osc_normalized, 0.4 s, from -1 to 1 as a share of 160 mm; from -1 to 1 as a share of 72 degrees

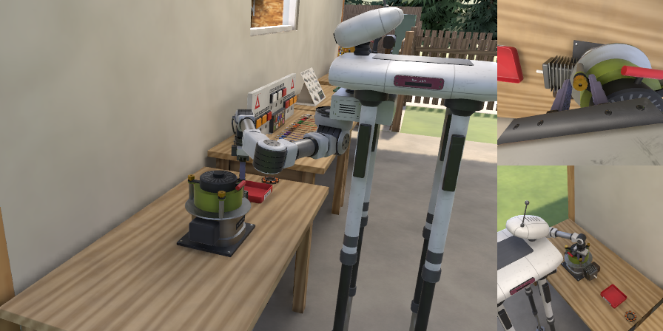R 566 38 233, 1 0 -100, -34 94 0, 33. Base. Camera -17 1576 850, 32 -89 -33, -94 -35 3

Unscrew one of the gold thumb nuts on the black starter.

[0.000, 0.000, 0.000, 0.006, 0.003, -0.620, 0.40, 0.000, 0.000, 0.000]
